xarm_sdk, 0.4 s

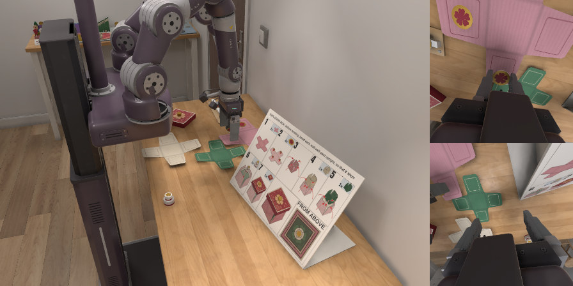R 342 -98 175, -1 0 -100, 0 -100 0, 94. L 423 90 59, 0 0 -100, 6 -100 0, 37. Base. Camera -43 -1127 835, 26 80 -55, 95 -31 -1
right.set_servo_cartesian([342.4, -98.1, 175.5, 179.8, 0.3, 0.0])
right.set_gripper_position(850)
left.set_servo_cartesian([423.2, 90.2, 59.5, -180.0, 0.1, 3.5])
left.set_gripper_position(336)
base.move(0.0, 0.0, 0.0)

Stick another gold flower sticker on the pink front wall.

right.set_servo_cartesian([342.5, -98.0, 175.4, 179.8, 0.3, 0.0])
left.set_servo_cartesian([422.9, 89.1, 24.2, -180.0, 0.1, 3.5])
left.set_gripper_position(318)
base.move(-0.1, 0.0, 0.0)
